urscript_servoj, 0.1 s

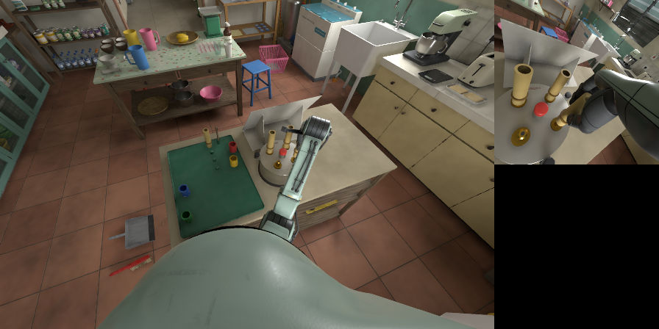R joints 36 28 101 4 -89 -1, 628 -345 1024, 7 1 -100, 84 -53 6, 20, tips 21 34 148, 32 74 150, 8 74 149, -13 51 67. Torso joints 682. Base. Head -9 54. Camera 102 -12 1653, 58 -10 -81, -16 -99 0
servoj([0.6214, 0.4928, 1.7693, 0.0778, -1.5613, -0.0169])
rq_move(210)
set_thumb([0.021, 0.034, 0.148])
set_index([0.032, 0.074, 0.150])
set_middle([0.008, 0.074, 0.149])
set_ring([-0.013, 0.051, 0.067])
set_torso([0.682])
set_base([0.000, 0.000, 0.0000])
set_head([-0.1636, 0.9420])

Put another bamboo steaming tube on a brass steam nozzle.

servoj([0.6211, 0.4854, 1.7645, 0.0774, -1.5491, -0.0174])
rq_move(243)
set_thumb([0.024, 0.063, 0.138])
set_index([0.028, 0.058, 0.145])
set_middle([0.008, 0.061, 0.144])
set_base([0.000, 0.000, -0.0001])
set_head([-0.1625, 0.9420])
